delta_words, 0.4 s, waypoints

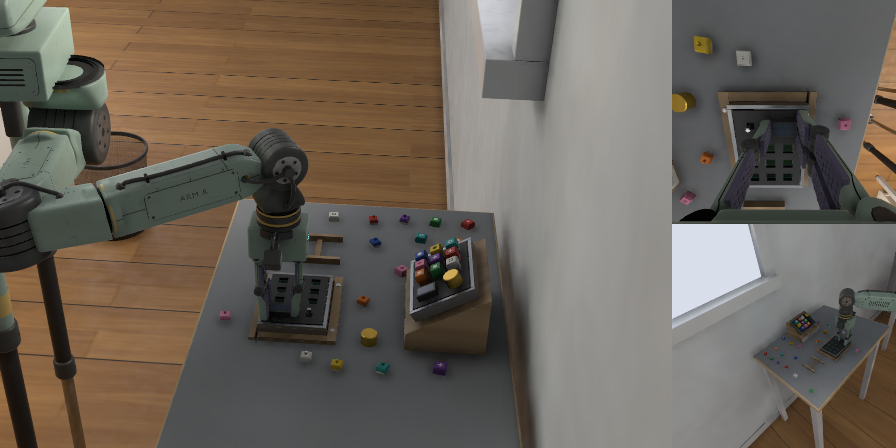R -68 851 1164, 0 100 1, -100 0 8, 31. Base. Camera 1694, 1 52 85, 100 -2 0

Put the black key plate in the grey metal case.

R down 1 tipaway 0 open 10 B500500500
